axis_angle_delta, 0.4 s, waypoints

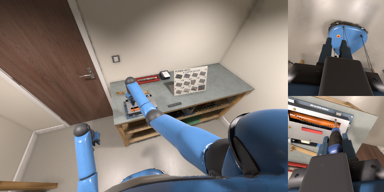R 663 -82 1057, 1 0 -100, -43 90 0, 30. L 414 235 1005, 0 0 -100, 0 -100 0, 22. Base. Head -16 49. Camera 105 -21 1767, 63 -18 -76, -28 -96 0

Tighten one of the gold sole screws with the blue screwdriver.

right position: 0.0 0.0 0.6; rotation: 0.00 0.00 1.00 4.8; gripper: 0.0
left position: 0.0 0.0 0.0
